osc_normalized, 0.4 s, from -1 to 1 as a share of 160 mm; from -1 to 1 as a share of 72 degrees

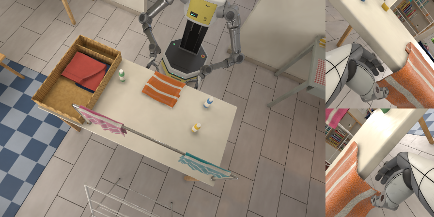R 681 -144 742, 51 82 -26, 79 -56 -23, 37, tips 14 24 134, 25 78 135, 7 77 135, -11 78 131. L 680 140 747, 51 -82 -26, -79 -56 24, 37, tips 14 -24 134, 25 -78 135, 6 -77 135, -11 -78 132. Base. Camera 1510 115 2218, -35 -5 -93, -39 91 10

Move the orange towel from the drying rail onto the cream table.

[0.015, 0.129, -0.042, 0.001, 0.001, -0.006, 0.29, 0.000, 0.000, 0.000, 0.000, 0.000, 0.000, 0.000, 0.000, 0.000, 0.000, 0.000, 0.000, 0.017, -0.094, 0.006, 0.003, -0.005, 0.005, 0.28, 0.000, 0.000, 0.000, 0.000, 0.000, 0.000, 0.000, 0.000, 0.000, 0.000, 0.000, 0.000, 0.000, 0.000, 0.000]
